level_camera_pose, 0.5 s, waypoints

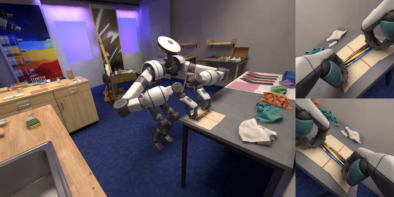R 291 588 917, 0 100 1, 75 0 -66, 0, tips 22 54 150, 30 68 153, 6 67 152. L 429 589 1031, -1 100 2, -54 -2 84, 0, tips 23 -52 150, 30 -67 152, 6 -69 153. Base. Camera 1407, -3 41 91, 100 8 0
R573647479500600501575500434000t500500500i500500500m500500500 L607647508499600502446498584000t500500500i500500500m500500500 B500500500

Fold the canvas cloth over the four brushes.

R573647479500600501575500434015t499487504i499510503m500506502 L607647508499600502446498584012t499509504i500491503m500496502
